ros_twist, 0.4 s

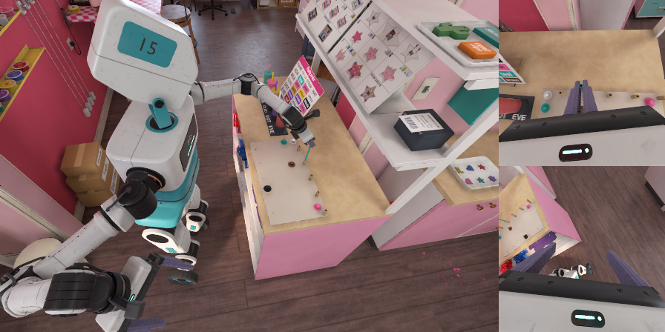R 211 -466 1191, 42 19 -89, -33 -88 -34, 128. L 634 240 1027, 51 25 -82, 44 -90 0, 6. Base. Camera 378 -573 1878, -2 61 -80, 100 9 4

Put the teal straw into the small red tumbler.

right_twist: {linear: {x: 0.000, y: 0.000, z: 0.000}, angular: {x: 0.00, y: 0.00, z: 0.00}}
right_gripper: {position: 0.128}
left_twist: {linear: {x: 0.000, y: 0.001, z: 0.034}, angular: {x: 0.00, y: 0.00, z: 0.00}}
left_gripper: {position: 0.000}
cmd_vel: {linear: {x: 0.000, y: 0.000}, angular: {z: 0.000}}
